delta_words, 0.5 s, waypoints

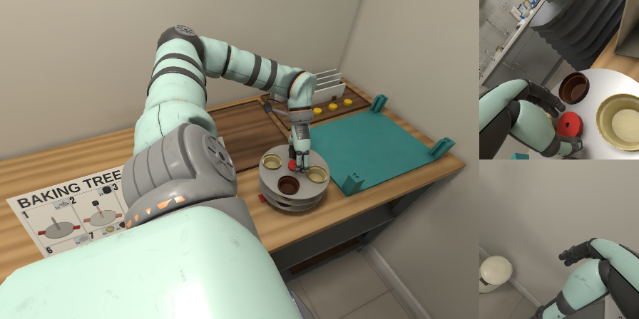R 575 229 -424, 0 100 0, 92 0 39, 81, tips 13 -10 103, 18 89 104, 3 90 105. L 142 481 406, -1 100 0, -19 0 98, 40, tips 13 -13 105, 17 -65 105, 3 -66 105. Base. Head 67 48. Camera 613, -2 75 66, 100 2 0

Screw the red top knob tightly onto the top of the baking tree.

R right 1 down 1 near 1 tipaway 0t500500500 L right 1 down 9 ccw 5 close 25t500483497i500511498m500507499 B500500500
